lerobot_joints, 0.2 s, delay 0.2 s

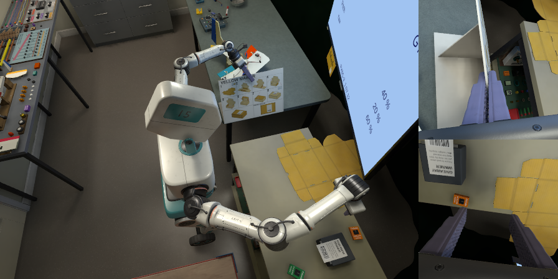R joints 119 37 -110 57 -75 87 -162, 633 -335 299, 26 0 -97, -1 100 0, 70. L joints 120 83 -120 70 -51 68 -12, 518 528 198, 51 -43 -75, 0 -87 50, 3. Torso joints 342. Base. Camera 106 -502 1303, 5 51 -86, 98 -20 -7
{"right_j1.pos": 118.7, "right_j2.pos": 36.5, "right_j3.pos": -109.6, "right_j4.pos": 57.0, "right_j5.pos": -74.7, "right_j6.pos": 86.6, "right_j7.pos": -162.2, "right_grip.pos": 55, "left_j1.pos": 120.2, "left_j2.pos": 83.4, "left_j3.pos": -119.9, "left_j4.pos": 70.4, "left_j5.pos": -51.4, "left_j6.pos": 68.2, "left_j7.pos": -12.2, "left_grip.pos": 2, "t1.pos": 341.8, "forward.pos": 0.0, "left.pos": 0.0, "turn_left.pos": 0.0}

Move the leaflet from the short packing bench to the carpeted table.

{"right_j1.pos": 118.7, "right_j2.pos": 36.4, "right_j3.pos": -109.6, "right_j4.pos": 56.9, "right_j5.pos": -74.7, "right_j6.pos": 86.6, "right_j7.pos": -162.2, "right_grip.pos": 55, "left_j1.pos": 119.4, "left_j2.pos": 83.2, "left_j3.pos": -119.7, "left_j4.pos": 69.8, "left_j5.pos": -50.7, "left_j6.pos": 68.0, "left_j7.pos": -12.8, "left_grip.pos": 1, "t1.pos": 341.8, "forward.pos": -0.1, "left.pos": 0.1, "turn_left.pos": 0.0}
